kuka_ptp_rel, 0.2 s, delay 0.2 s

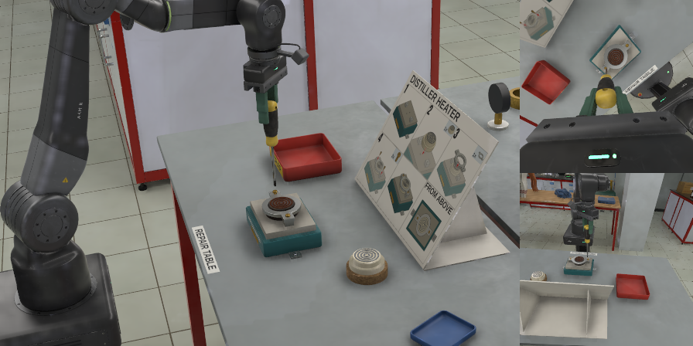R joints -21 29 70 1 81 -117, 561 128 270, -1 1 -100, -67 -74 0, 31. Torso joints 421. Base. Camera 162 -1527 1007, 19 87 -46, 96 -25 -7

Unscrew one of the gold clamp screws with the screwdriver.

PTP_REL {A1 0.95, A2 -0.47, A3 0.00, A4 -0.07, A5 0.13, A6 24.25}
GRIP(0.0)
